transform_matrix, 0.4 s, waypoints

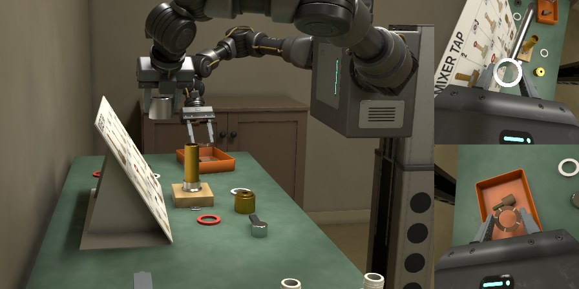R 468 -266 898, -13 60 -79, 97 23 1, 54. L 597 314 1106, 10 -61 -79, -99 -16 0, 51. Base. Camera 591 1472 1281, -10 -97 -22, -100 10 1
right matrix: -0.183 0.974 -0.134 0.468 0.765 0.227 0.603 -0.266 0.618 0.007 -0.786 0.898; gripper: 0.054
left matrix: 0.124 -0.987 0.101 0.597 -0.779 -0.160 -0.606 0.314 0.614 -0.004 -0.789 1.106; gripper: 0.051
base: 0.000 0.000 0.000

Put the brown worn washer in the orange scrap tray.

right matrix: -0.182 0.974 -0.134 0.469 0.767 0.226 0.600 -0.269 0.615 0.006 -0.789 0.892; gripper: 0.045
left matrix: 0.124 -0.987 0.099 0.597 -0.777 -0.159 -0.609 0.315 0.617 -0.002 -0.787 1.106; gripper: 0.041
